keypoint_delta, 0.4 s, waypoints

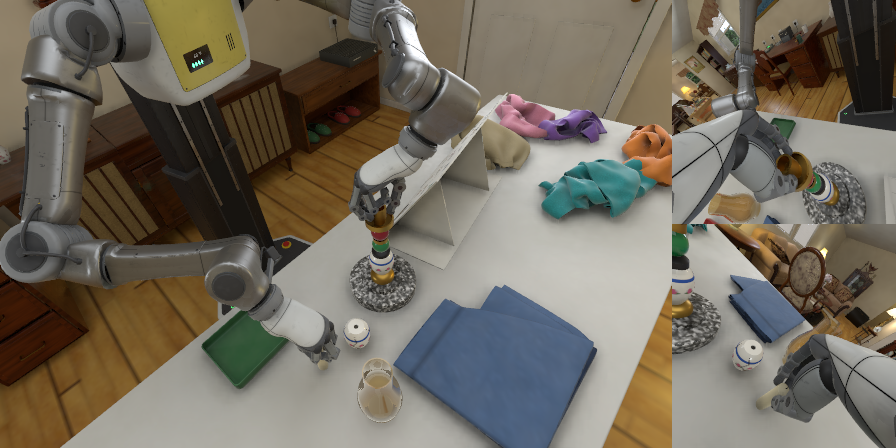R -114 628 301, 0 100 0, 90 0 -43, 14, tips 16 33 134, 25 62 135, 6 64 135, -11 47 61. L 27 463 495, 0 100 0, 99 0 16, 27, tips 15 -29 134, 26 -72 135, 6 -71 134, -12 -47 60. Camera 1492, -9 70 71, 99 12 0

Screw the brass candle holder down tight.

R500500500513500494488500506t497508498i500497499m500497499r500500500 L500497500512499501488499497t499507500i500495500m501494501r501503509
